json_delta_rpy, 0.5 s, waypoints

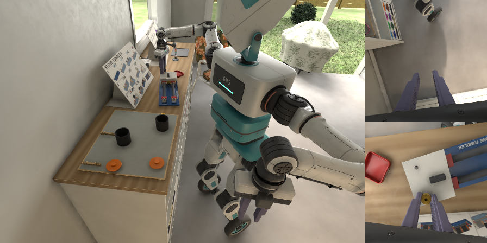R 177 -669 96, 0 0 -100, 74 68 0, 22. L 340 430 178, 0 0 -100, -82 58 0, 32. Base. Camera 640 590 750, -34 -69 -64, -90 43 2

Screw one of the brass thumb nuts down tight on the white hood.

{"right": {"position": {"x": -1.0, "y": -0.2, "z": 0.0}, "rotation": {"roll": 0.0, "pitch": 0.0, "yaw": -59.1}, "grip": 0.00}, "left": {"position": {"x": 0.0, "y": -0.3, "z": 0.0}}}
